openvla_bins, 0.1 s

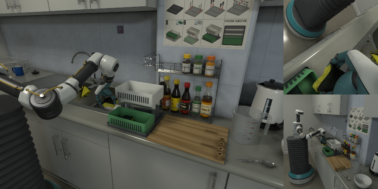R -177 46 955, 36 80 49, -92 21 33, 53, tips 15 12 125, 24 79 126, 6 79 126, -10 40 62, -22 40 56. Base. Camera 1376, -1 -92 -38

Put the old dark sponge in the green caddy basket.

146 126 115 130 134 123 101 128 128 128 128 128 128 128 129 129 128 128 128 128 128 128 128 128 128
